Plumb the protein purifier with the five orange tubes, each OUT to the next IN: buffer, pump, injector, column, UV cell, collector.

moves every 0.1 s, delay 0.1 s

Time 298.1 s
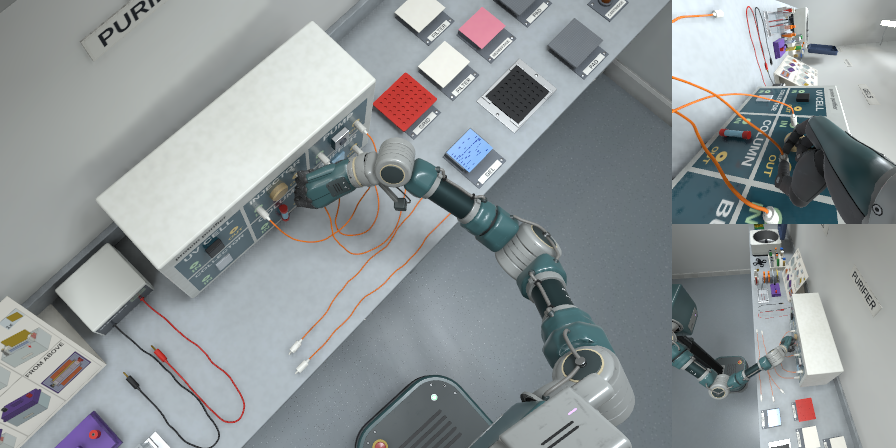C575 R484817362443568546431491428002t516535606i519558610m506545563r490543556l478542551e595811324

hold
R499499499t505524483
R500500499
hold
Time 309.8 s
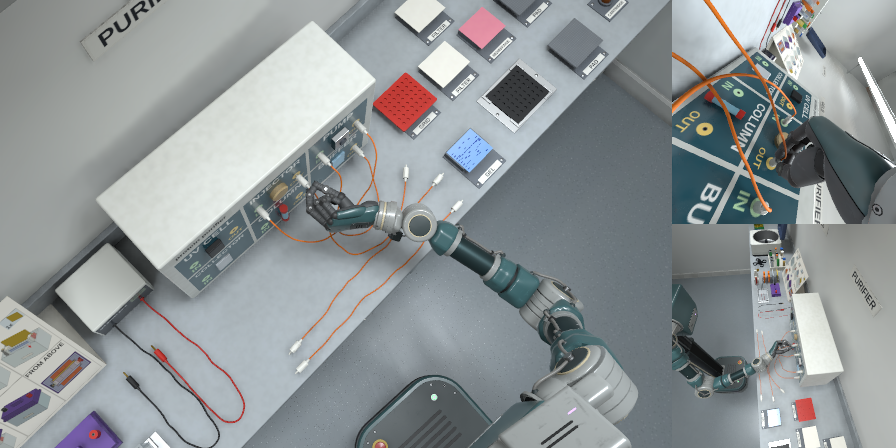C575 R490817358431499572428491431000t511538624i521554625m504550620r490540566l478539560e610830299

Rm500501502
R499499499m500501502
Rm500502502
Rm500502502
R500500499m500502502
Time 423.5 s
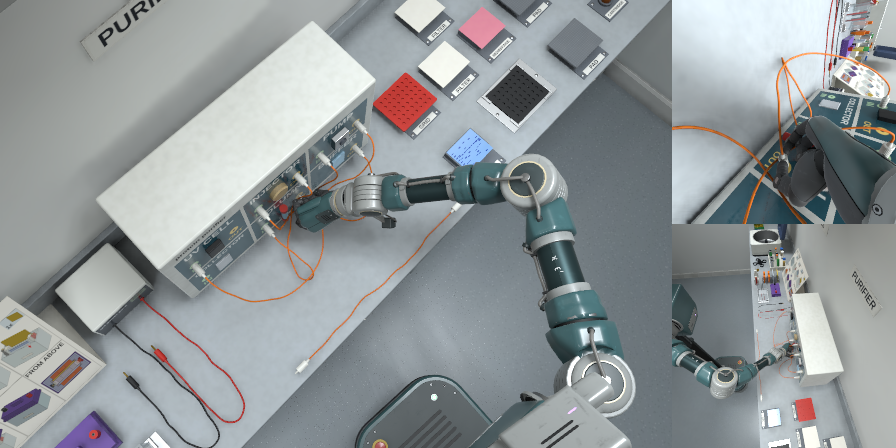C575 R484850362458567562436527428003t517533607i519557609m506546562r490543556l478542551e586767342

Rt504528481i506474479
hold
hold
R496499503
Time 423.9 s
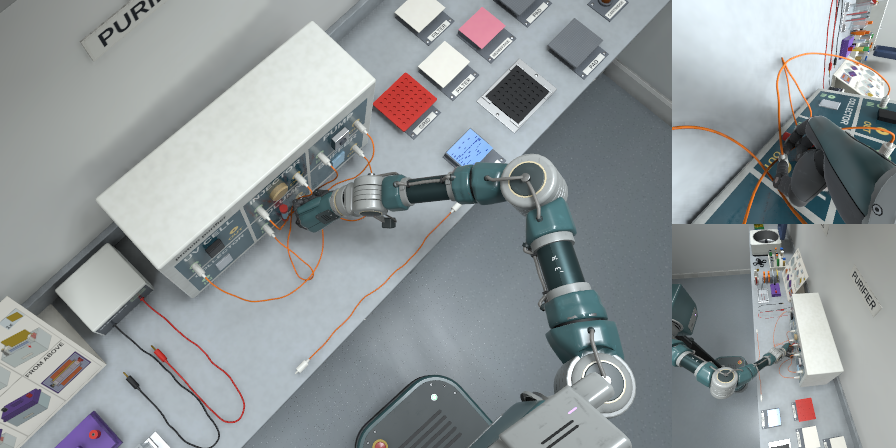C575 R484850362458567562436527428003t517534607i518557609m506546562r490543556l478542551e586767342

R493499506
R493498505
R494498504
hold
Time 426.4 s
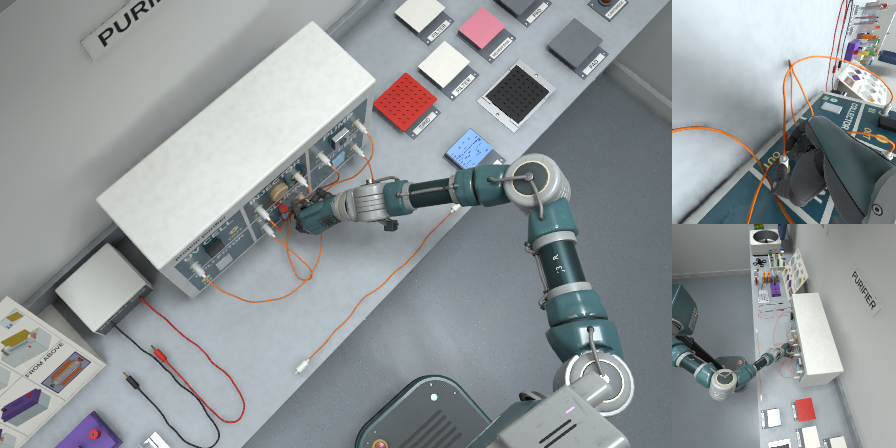C575 R485850360455559567438534429011t517529606i518565607m506543574r490541564l479539559e591771342

R509502489523492503500
R511502490527491504500r500499501
R511500490528490504500r500499501
R509500491527491504500
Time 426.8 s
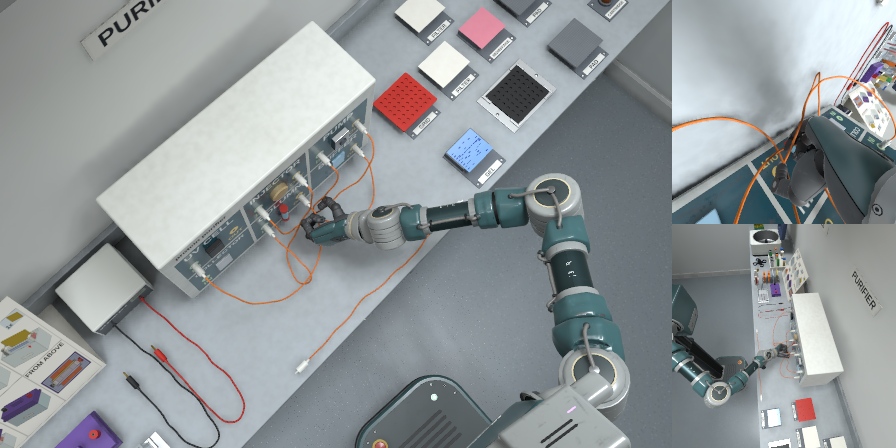C575 R489850357444530577444555438010t517529607i518565607m506543574r490540566l479539559e603788337

R506500493523492504500
R504500495516495502500
hold
hold
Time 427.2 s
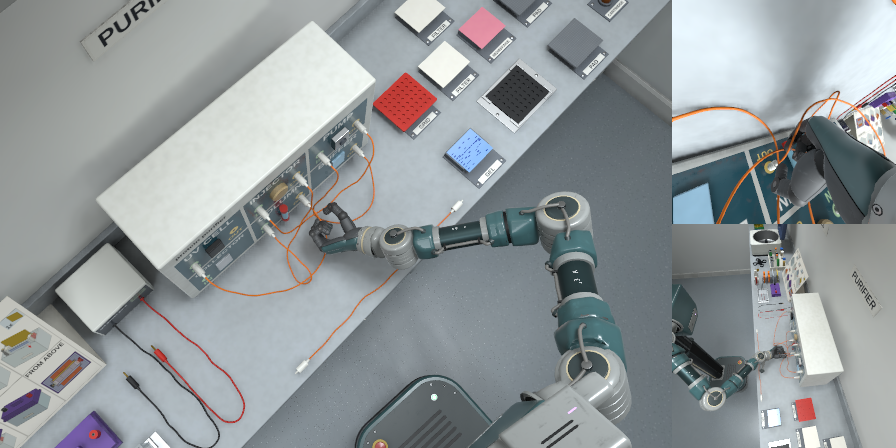C575 R491849355438509578446567449010t517529607i518565608m506543574r490540566l479539559e608796333

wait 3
R500500499
hold
hold
R499499499t500500501i501499501m500498500
Rt498504504i501497501m499499502
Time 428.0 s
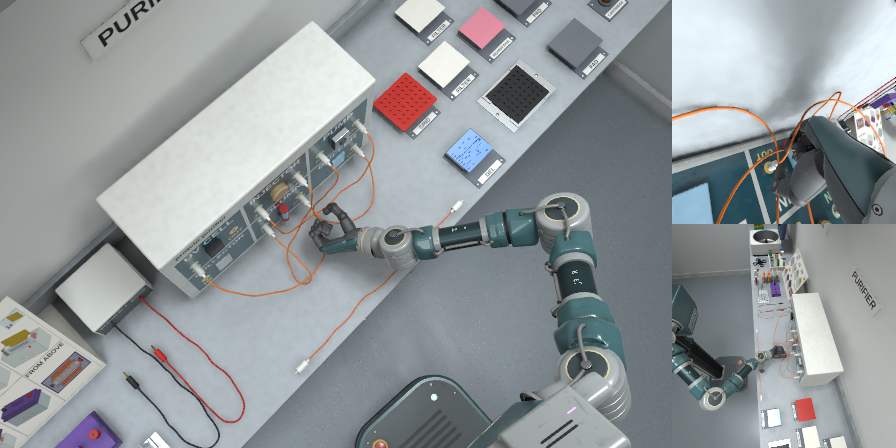C575 R491849356438510578446567449010t517529607i518565608m506543574r490540566l479539559e608796333

R500499499i501497501m499501504
Rt498504504i501497501m500501504
Rt499502503i501497501m500501504
Rt499501503i501497501m500502504
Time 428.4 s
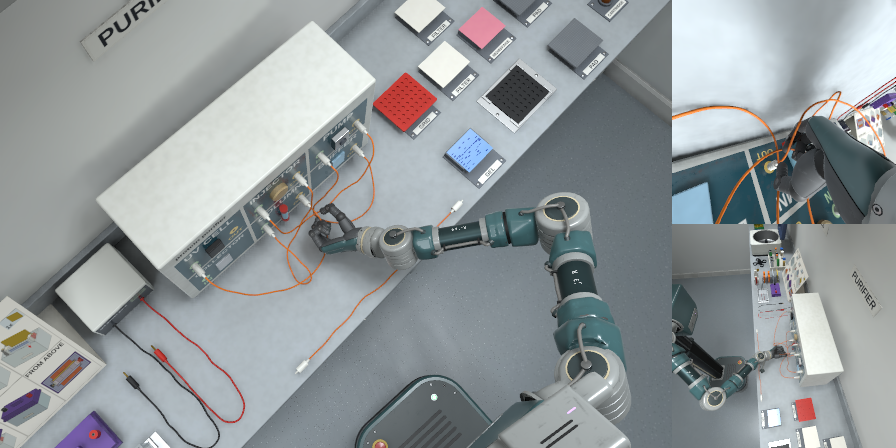C575 R491849356438510578446567449004t515533612i519561609m506543578r490540566l479539559e608796333

Rt499500503i501497501m500502504
Rt499499503i501497501m500502504
Rt498499503i501497501m500502504
Rt498498503i500497501m500502504
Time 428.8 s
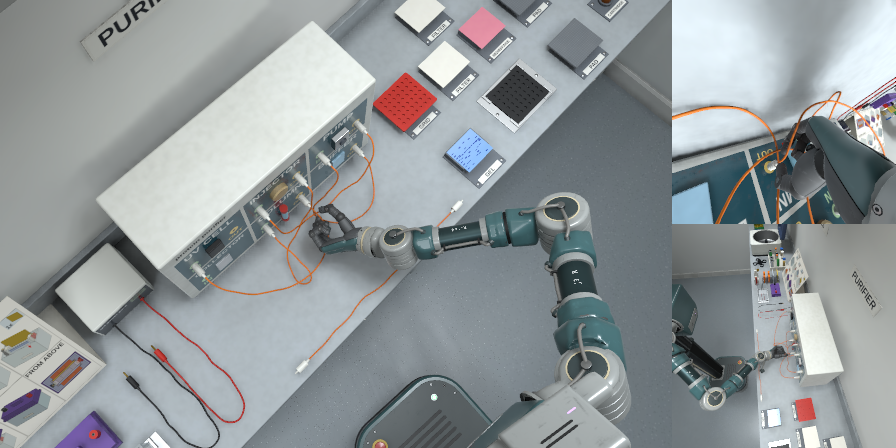C575 R491849356438510578446567449004t514533616i521558611m506545584r490540566l479539559e608796333

Ri500497501m500502504
Rt499498502m500501503
Rt499499502i500499501m500500503
Rt501506501i501497500m500497500
Rt501507500m500497500
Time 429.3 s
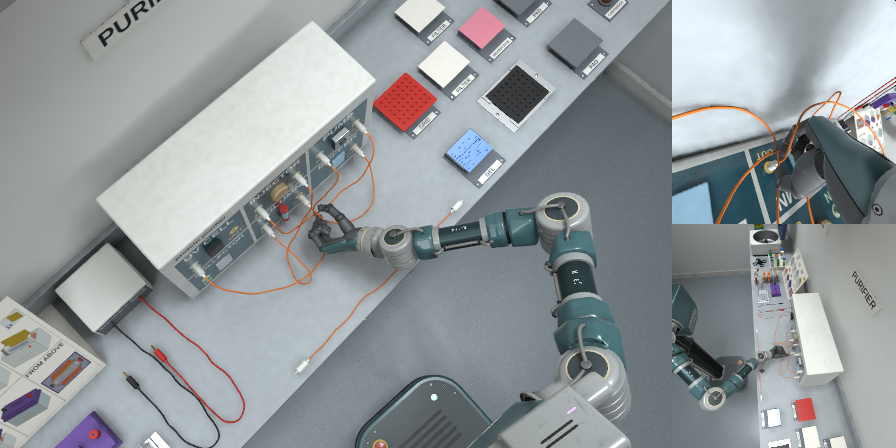C575 R491849356438510578446567449005t512530619i521555612m506547588r490540566l479539559e608796333

Rt500506500i500497500m500497500
Rt499502501i499497500m500498501
Ri500497500
Rt499499501i500497500m500499502
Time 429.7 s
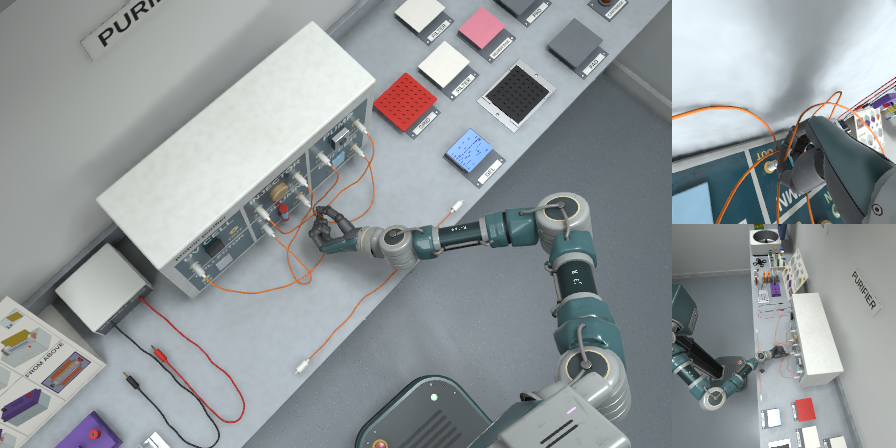C575 R491849356438510578446567449000t512537620i521551612m506543589r490540566l479539559e608796333

Rt499499501i500497500
Rt499499501i499497500m500499502
Rt500498502i500497500m500500502
Rt500498502i500497500m500500502
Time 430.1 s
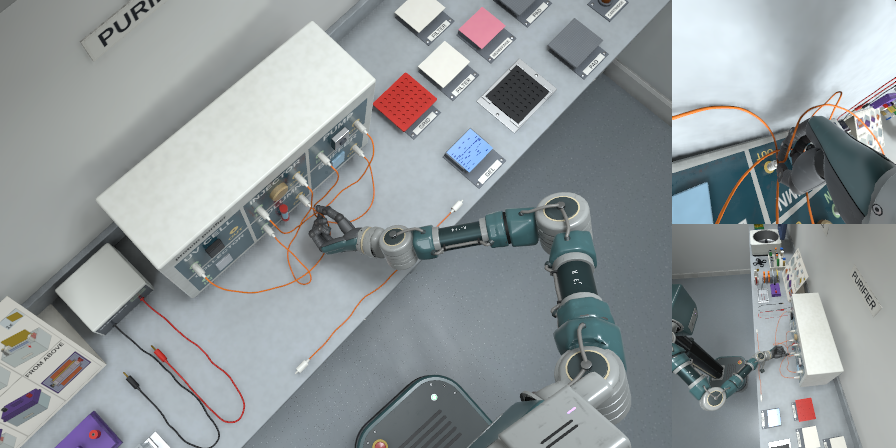C575 R491849356438510578446567449000t511536621i520548613m506542591r490540566l479539559e608796333

Rt499497502i500497500m500500502
Rt499497502i500497500m500500502
Ri499497500m500500502
Ri500497500m500500502
Ri500497500m500500502
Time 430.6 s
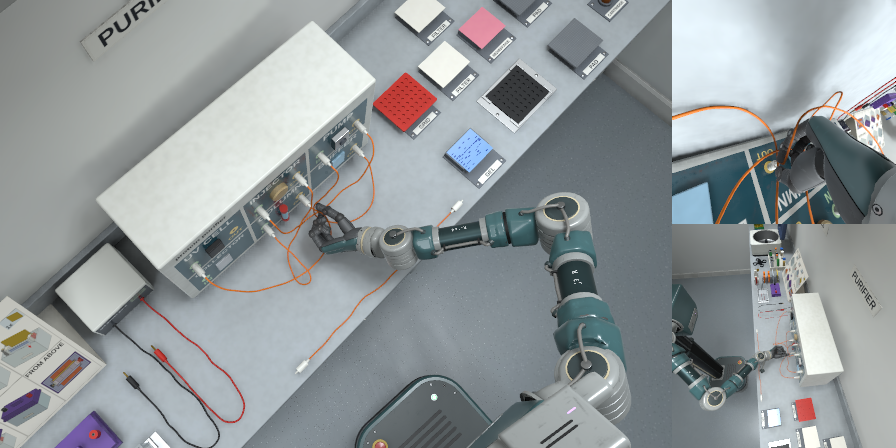C575 R491849356438510578446567449000t510531624i520544613m506542594r490540566l479539559e608796333

Rm500500502
R499499500i500499501m500500502
Rm500500502
R499500500m500500502
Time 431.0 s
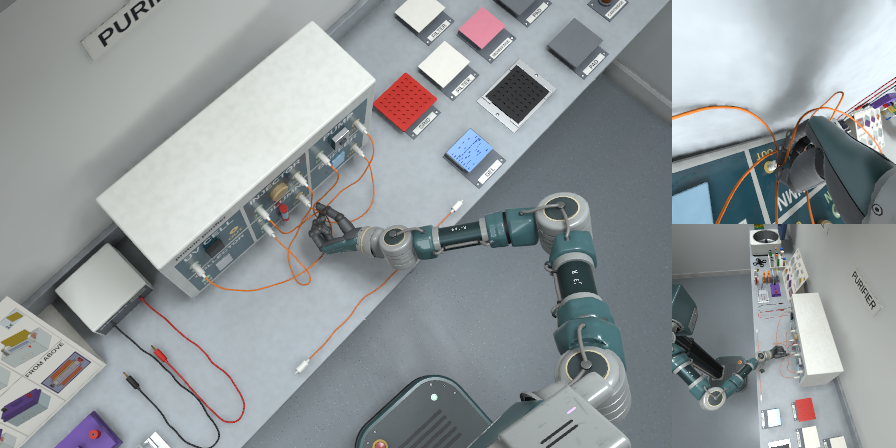C575 R490849356438509578446567449000t510531624i521542614m506542597r490540566l479539559e608796333

R499500500i500501502m500500502
Rm500500502
R499499500i500502502m500500502
Ri500502502m500500502
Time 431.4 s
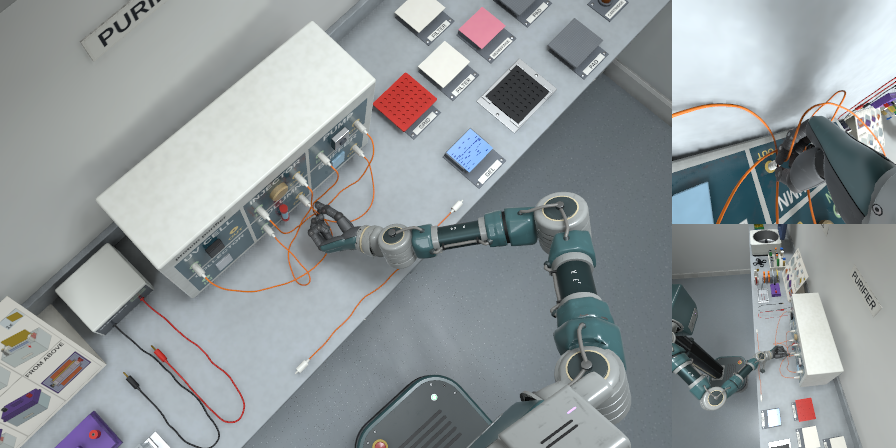C575 R490849356438510578446567449000t510531624i521543616m506542600r490540566l479539559e607796333

R499500500m500500502
Ri500502502m500500502
R499499500m500500502
Ri500502502m500500502
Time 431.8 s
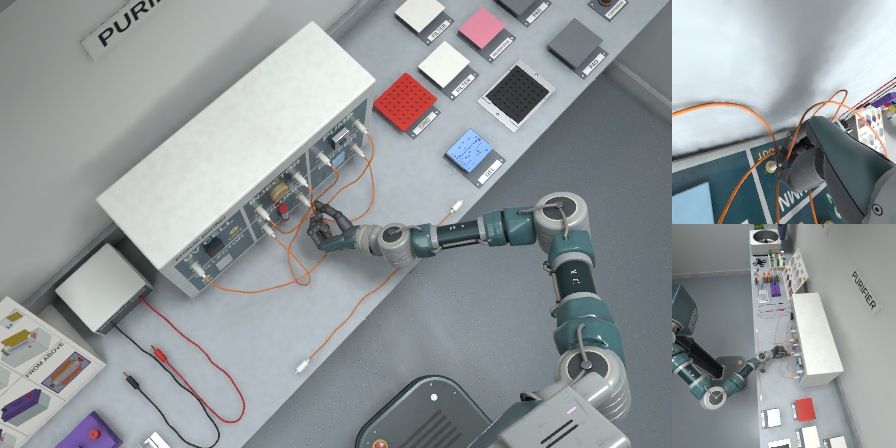C575 R490849357438510578446567449000t510531624i521545618m506542602r490540566l479539559e607796333

R499499500m500500502
Ri500502502m500501502
Ri500502502m500501502
Ri500502502m500501502
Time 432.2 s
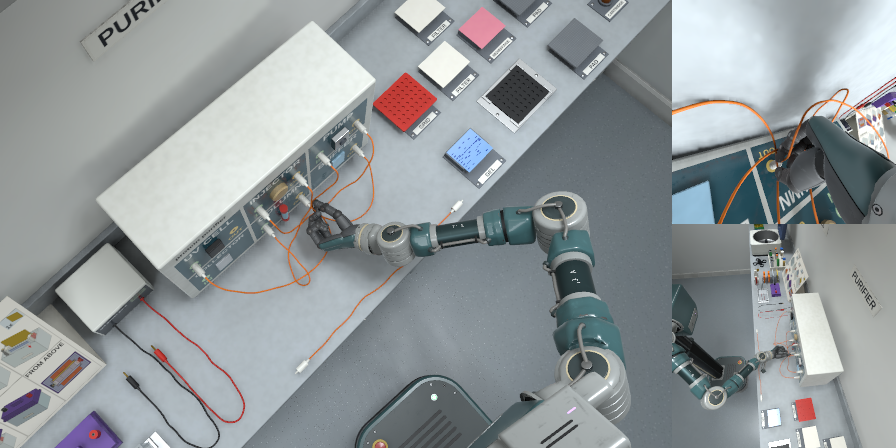C575 R489849357438510578446567449000t510531624i521548621m506543605r490540566l479539559e607796334

Ri500503502m500500502
Ri500503502m500500502
Ri500503502m500501502
Ri500503502m500501502
Rt500506500i500501501m500500502
Ri500501501
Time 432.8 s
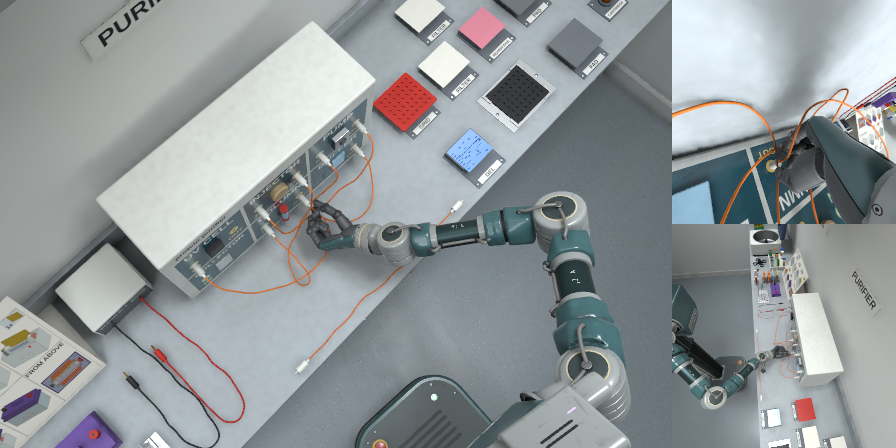C575 R489849357438510578446567449003t510531624i521553625m505544609r490540566l479539559e607795334

Rt501507500m500500502
Rt501506499
Rm500500502
Rm500500502
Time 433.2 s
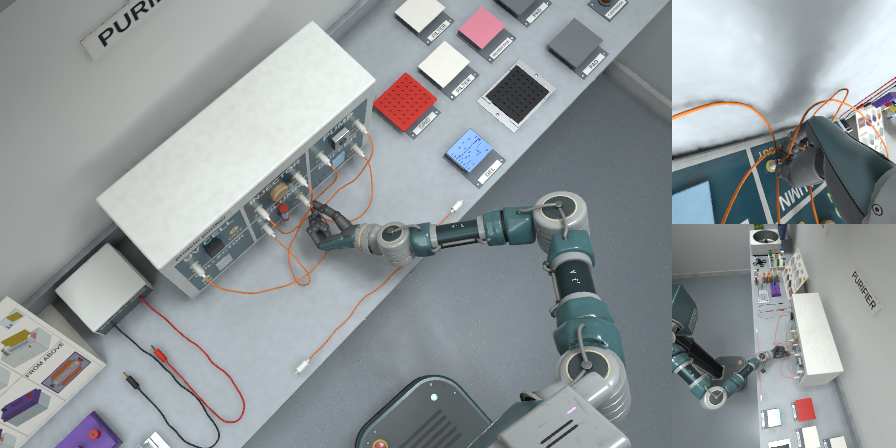C575 R489849357438510578446567449000t511536625i521554626m505545612r490540566l479539559e607795334

Rm500500502
Rm500500502
Rm500500502
Rm500501502
Rm500501502
hold
Rm500500502
Rm500500502
Rm500500502
Rm500501502
Rm499501502
hold
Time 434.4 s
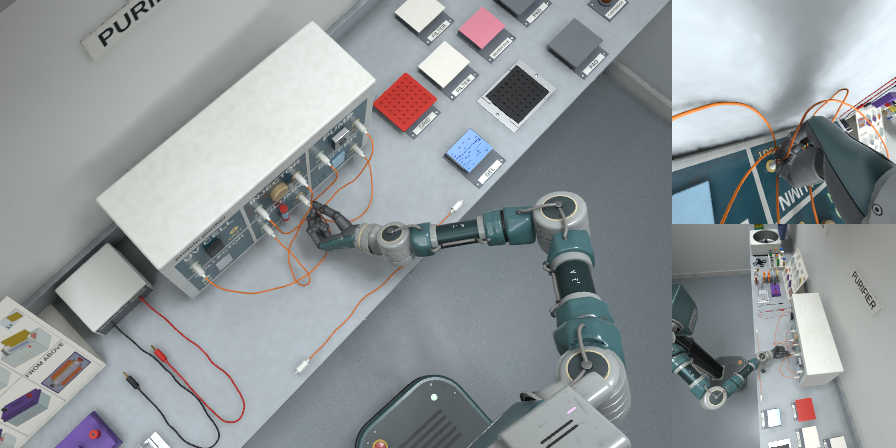C575 R489849357438510578446567449000t511537624i521554625m505548618r490540566l479539559e607795334

R499500499m499501502
Rm500501502
Rt500502500m500501502
R500499499m500501502
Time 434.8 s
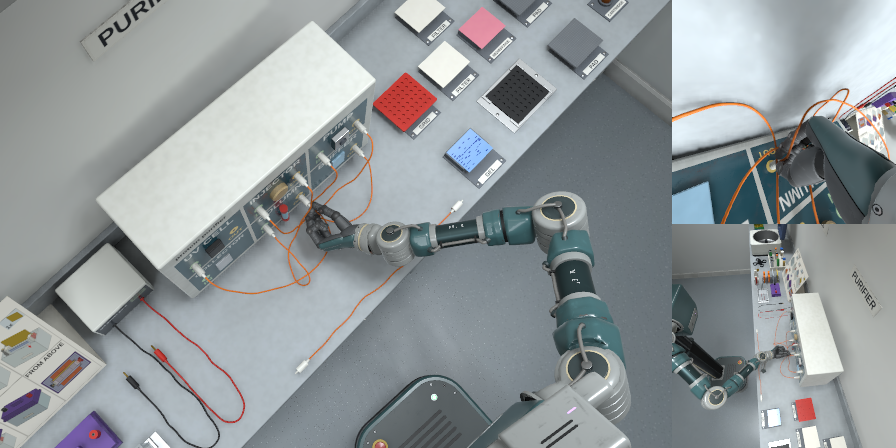C575 R489849358438510578446567449000t511539624i521554625m504550622r490540566l479539559e606796334

Rm500502502
Rm500502502
Rm500502502
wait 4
R500499499
R501499500
hold
R501500500
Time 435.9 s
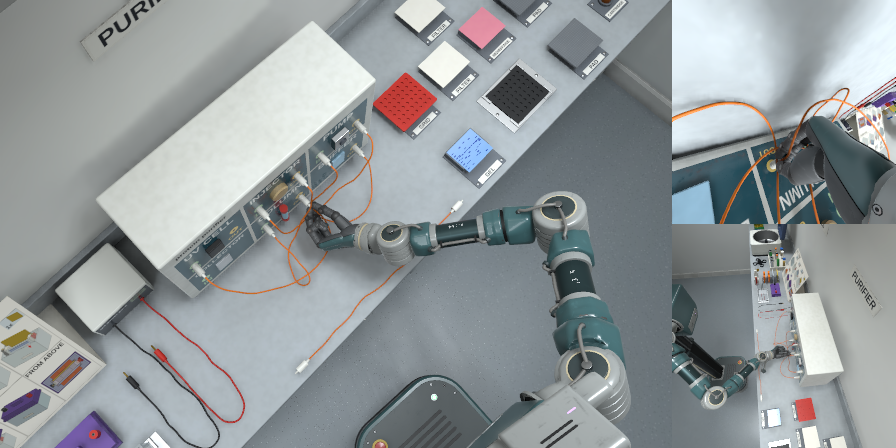C575 R489849358438510578446567449000t511540624i521554625m504552624r490540566l479539559e607795334

R500500501
hold
R500499499
Rm500499500
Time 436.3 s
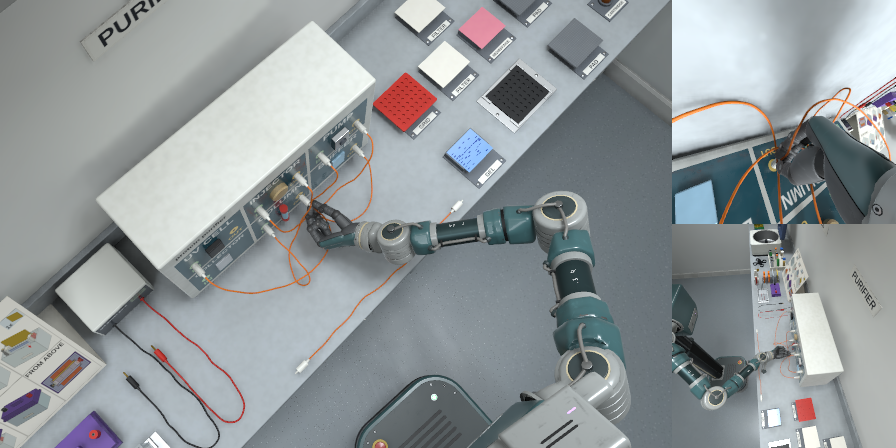C575 R490849358438510578446567448000t511540624i521554625m504552624r490540566l479539559e607795334

hold
Rm500506501
hold
Rm500505501
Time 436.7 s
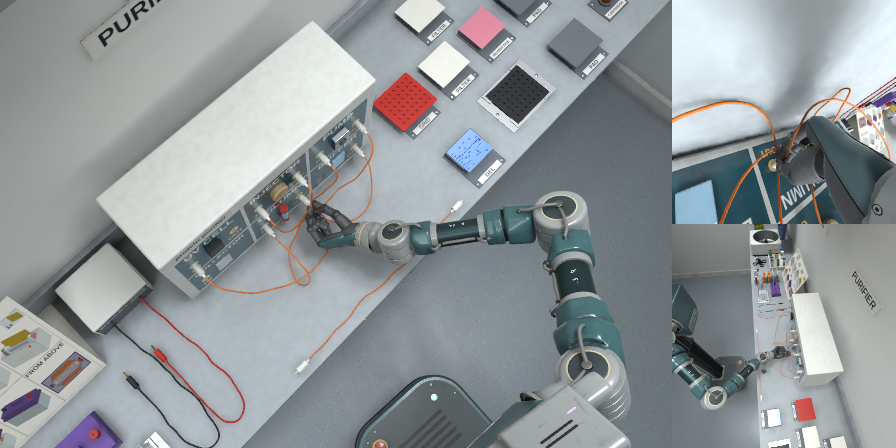C575 R490849358438510578446567449001t511540624i521554626m504556625r490540566l479539559e607795334

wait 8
R500500499
R501500500
R501499500
R501499501
